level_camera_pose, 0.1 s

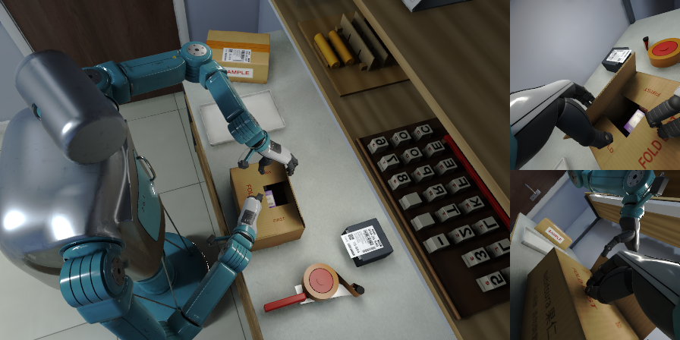R 41 1031 455, 21 81 55, 29 -59 76, 0, tips 17 42 123, 21 55 126, 4 55 125. L 100 961 538, -4 100 -3, -100 -4 -2, 68, tips 15 -10 124, 20 -94 125, 4 -91 125. Base. Camera 1161, 4 87 49, 100 -4 0
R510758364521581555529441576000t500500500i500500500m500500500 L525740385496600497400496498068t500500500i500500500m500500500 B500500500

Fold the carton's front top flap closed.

R509761364520582553529443577028t501470504m500499500 L525741384495600497400495499022t502467494i500526500m501514498
